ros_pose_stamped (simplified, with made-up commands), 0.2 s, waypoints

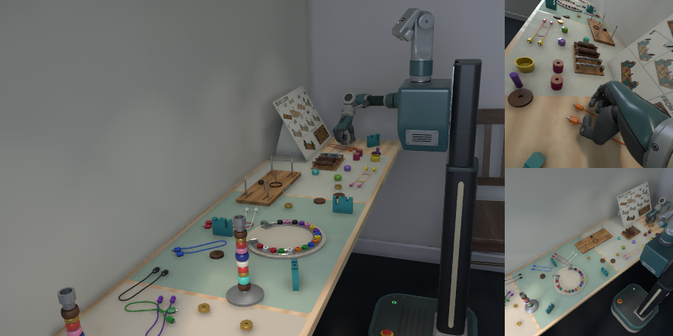R 390 -458 23, -26 14 -96, 48 88 0, 9, tips 17 29 106, 18 64 108, 6 43 74, -10 40 66, -22 39 60. Base. Camera -75 1811 699, 37 -87 -32, -93 -37 -6
pose: {position: {x: 0.3903, y: -0.4579, z: 0.0234}, orientation: {x: -0.242, y: -0.959, z: -0.039, w: 0.143}}
gripper: {position: 0.0094}
thumb: {thumb_x: 0.0174, thumb_y: 0.0293, thumb_z: 0.1063}
index: {index_x: 0.0176, index_y: 0.0641, index_z: 0.1076}
middle: {middle_x: 0.0062, middle_y: 0.0433, middle_z: 0.0741}
ring: {ring_x: -0.0101, ring_y: 0.0399, ring_z: 0.0663}
little: {little_x: -0.0217, little_y: 0.0393, little_z: 0.0598}
base: {forward: 0.0000, left: 0.0000, turn_left: 0.000}

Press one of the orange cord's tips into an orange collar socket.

pose: {position: {x: 0.3918, y: -0.4554, z: 0.0185}, orientation: {x: -0.242, y: -0.959, z: -0.039, w: 0.143}}
gripper: {position: 0.0098}
thumb: {thumb_x: 0.0172, thumb_y: 0.0289, thumb_z: 0.1060}
index: {index_x: 0.0177, index_y: 0.0638, index_z: 0.1078}
middle: {middle_x: 0.0061, middle_y: 0.0433, middle_z: 0.0746}
ring: {ring_x: -0.0101, ring_y: 0.0403, ring_z: 0.0662}
little: {little_x: -0.0209, little_y: 0.0392, little_z: 0.0597}
base: {forward: -0.0002, left: 0.0001, turn_left: 0.000}
